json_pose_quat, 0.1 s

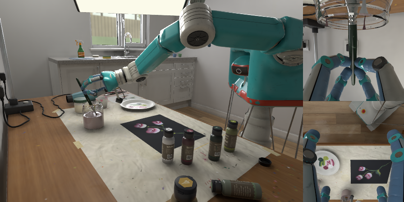R 339 -43 331, 0 0 -100, 0 100 0, 126, tips 0 -73 123, 72 0 123, 0 72 123, -72 0 123. L 750 278 156, 90 32 -31, -44 58 -68, 10, tips 0 11 122, 14 0 121, 0 -12 122, -11 0 123. Camera 393 929 316, 15 -95 -28, -99 -16 2
{"right": {"position": [0.339, -0.043, 0.331], "rotation": [0.001, 0.001, -1.000, 0.000], "gripper": 0.126, "thumb": [0.000, -0.073, 0.123], "index": [0.072, 0.000, 0.123], "middle": [0.000, 0.072, 0.123], "ring": [-0.072, 0.000, 0.123]}, "left": {"position": [0.750, 0.278, 0.156], "rotation": [0.572, -0.437, 0.682, -0.132], "gripper": 0.010, "thumb": [0.000, 0.011, 0.122], "index": [0.014, 0.000, 0.121], "middle": [0.000, -0.012, 0.122], "ring": [-0.011, 0.000, 0.123]}}

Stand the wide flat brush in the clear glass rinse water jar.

{"right": {"position": [0.338, -0.043, 0.331], "rotation": [0.001, 0.000, -1.000, 0.000]}, "left": {"position": [0.747, 0.277, 0.138], "gripper": 0.000, "thumb": [0.001, 0.008, 0.121], "index": [0.005, -0.001, 0.116], "middle": [0.004, -0.005, 0.118], "ring": [-0.007, -0.001, 0.121]}}
